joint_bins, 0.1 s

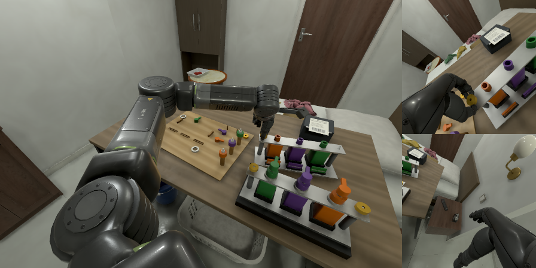R joints 15 119 16 121 108 -67 38, 364 -334 1191, 0 0 -100, 100 0 0, 96, tips 15 -12 123, 21 106 124, 4 106 125, -13 107 122, -28 104 102. L joints 99 58 -99 97 57 -74 74, 557 352 971, -1 1 -100, -88 -47 0, 20, tips 16 -28 124, 24 -65 126, 6 -63 125, -10 -40 63, -21 -39 57. Torso joints 291. Base. Head 54 37. Camera 63 71 1394, 44 64 -62, 81 -59 -3

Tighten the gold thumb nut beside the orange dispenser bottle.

128 128 128 128 128 128 128 255 128 128 128 128 128 128 128 128 128 128 128 128 128 128 128 126 134 131 124 146 147 81 15 128 128 128 128 128 128 128 128 128 128 128 127 128 128 128 128 128 128 128 128 128
